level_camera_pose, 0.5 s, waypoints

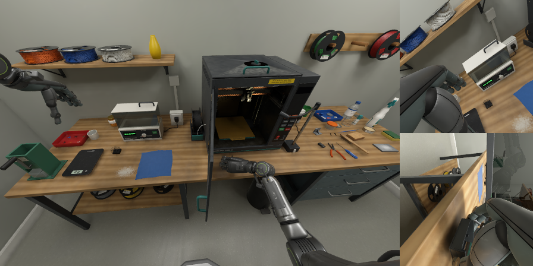R 193 733 539, -8 65 76, -100 -1 -9, 67, tips 18 15 148, 25 99 149, 5 100 149, -15 94 145, -33 95 130. L -552 309 499, 0 100 0, 9 0 -100, 114, tips 18 13 147, 25 -124 148, 5 -124 149, -15 -125 145, -33 -123 122. Camera 769, 0 65 76, 100 0 0
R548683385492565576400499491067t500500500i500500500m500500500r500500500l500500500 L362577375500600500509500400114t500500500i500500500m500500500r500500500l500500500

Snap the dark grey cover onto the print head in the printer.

R550672382495594534400494501053t501515498i500490499m500493499
